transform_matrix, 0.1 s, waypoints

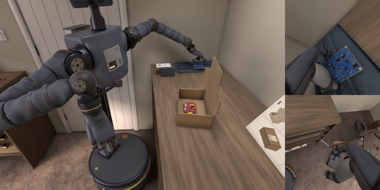R 358 -359 1014, -28 13 -95, 86 -40 -31, 37, tips 15 21 125, 24 72 125, 6 73 125, -10 40 66, -21 39 60. L 395 724 887, -4 6 -100, -86 -51 0, 84, tips 15 0 125, 24 -98 126, 7 -99 125, -10 -40 61, -21 -40 55. Base. Camera 671 -597 1439, -46 70 -55, 86 51 -5
right matrix: 0.419 0.863 -0.282 0.358 0.908 -0.398 0.129 -0.359 -0.001 -0.310 -0.951 1.014; gripper: 0.037; thumb: 0.015 0.021 0.125; index: 0.024 0.072 0.125; middle: 0.006 0.073 0.125; ring: -0.010 0.040 0.066; little: -0.021 0.039 0.060
left matrix: 0.508 -0.860 -0.036 0.395 -0.858 -0.510 0.064 0.724 -0.073 -0.001 -0.997 0.887; gripper: 0.084; thumb: 0.015 0.000 0.125; index: 0.024 -0.098 0.126; middle: 0.007 -0.099 0.125; ring: -0.010 -0.040 0.061; little: -0.021 -0.040 0.055
base: 0.000 0.000 0.000

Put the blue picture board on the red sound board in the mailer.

right matrix: 0.418 0.864 -0.279 0.358 0.908 -0.397 0.130 -0.360 0.002 -0.308 -0.951 1.013; thumb: 0.015 0.020 0.124; index: 0.024 0.073 0.125; little: -0.022 0.039 0.059
left matrix: 0.499 -0.866 -0.035 0.395 -0.864 -0.500 0.057 0.724 -0.067 0.001 -0.998 0.890; gripper: 0.080; thumb: 0.015 -0.001 0.125; index: 0.024 -0.097 0.126; middle: 0.007 -0.097 0.125; ring: -0.010 -0.041 0.060
